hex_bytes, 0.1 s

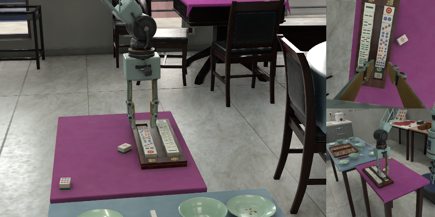R -72 675 1748, 0 100 0, -99 0 -17, 55. Base. Camera 736, 0 34 94, 100 0 0

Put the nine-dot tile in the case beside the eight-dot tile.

87D8777DB804801744B0A800800800
